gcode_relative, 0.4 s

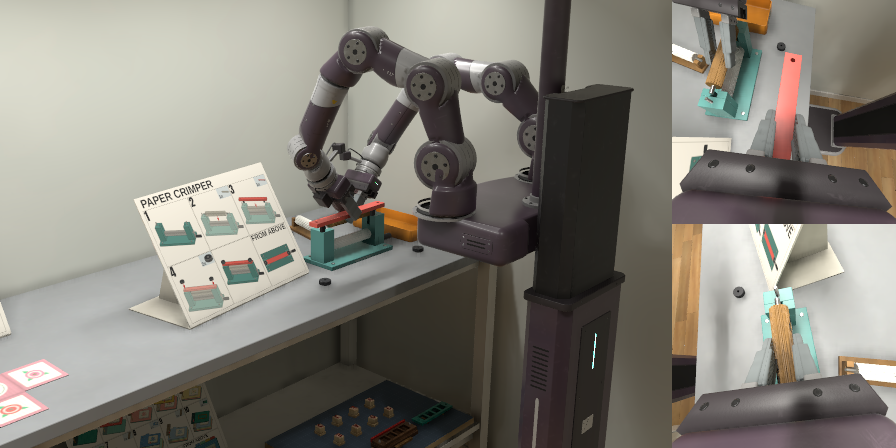R 518 8 112, 0 63 -77, 100 0 0, 26. L 379 135 180, -1 -66 -75, -100 1 0, 25. Base. Camera -997 1594 777, 67 -68 -30, -72 -70 0

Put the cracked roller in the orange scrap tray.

T1 G91 G1 X8.1 Y-25.5 Z48.9 A0.0 B0.1 C-10.8 S0.0
T2 G91 G1 X0.0 Y0.0 Z0.0 A0.0 B0.0 C0.0 S0.0
